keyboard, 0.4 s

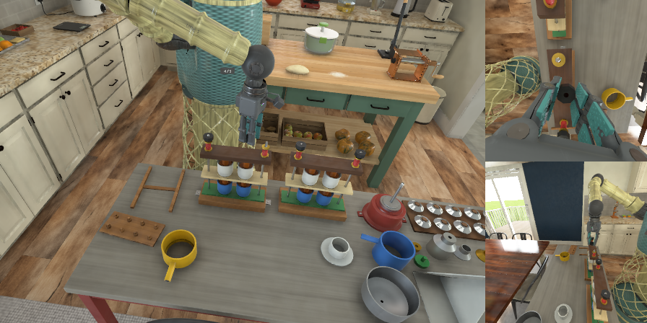R 58 517 717, 0 100 1, -43 0 -90, 29. Camera 1674, 5 66 75, 100 -7 0

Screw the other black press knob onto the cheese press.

> d29 r11 w13 q3 x6
